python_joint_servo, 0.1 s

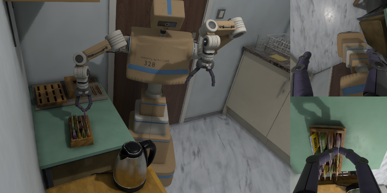R joints 119 -8 122 105 59 14 66, 386 -423 115, 7 5 -100, -33 94 2, 0, tips 0 -7 145, 0 6 146. L joints 146 23 -112 101 -84 48 -108, 352 209 339, 0 0 -100, 0 -100 0, 126, tips 0 75 146, 0 -74 147. Torso joints 435. Base. Camera 1469 -153 937, -84 5 -54, 0 99 10
right.servo_j([2.069, -0.135, 2.132, 1.830, 1.038, 0.248, 1.159])
right.gripper.move(0.000)
right.move_thumb(0.000, -0.007, 0.145)
right.move_index(0.000, 0.006, 0.146)
left.servo_j([2.548, 0.398, -1.947, 1.767, -1.459, 0.836, -1.893])
left.gripper.move(0.126)
left.move_thumb(0.000, 0.075, 0.146)
left.move_index(0.000, -0.074, 0.147)
torso.move(0.435)
base.move(0.000, 0.000, 0.000)

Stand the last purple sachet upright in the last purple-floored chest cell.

right.servo_j([2.016, -0.141, 2.162, 1.740, 1.010, 0.295, 1.250])
right.move_thumb(0.000, 0.013, 0.133)
right.move_index(0.000, -0.024, 0.126)
